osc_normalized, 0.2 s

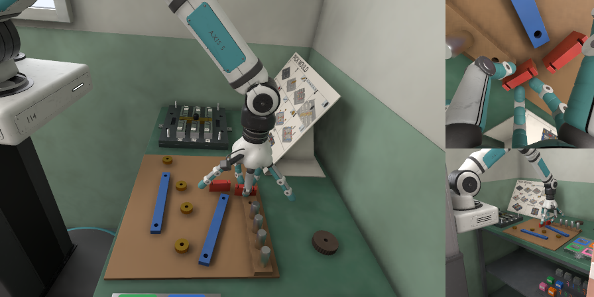R 652 4 39, 0 0 -100, 3 100 0, 30, tips 0 -23 147, 112 -36 129, 13 18 147, -14 18 146, -113 -37 129. Base. Camera 601 -517 502, -3 83 -56, 99 9 8

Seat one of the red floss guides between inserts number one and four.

[0.000, 0.000, 0.000, 0.000, 0.000, 0.000, 0.74, 0.000, 0.032, 0.004, 0.000, 0.000, 0.000, -0.021, -0.035, 0.004, 0.017, -0.028, 0.004, 0.000, 0.000, 0.000, 0.000, 0.000, 0.000]
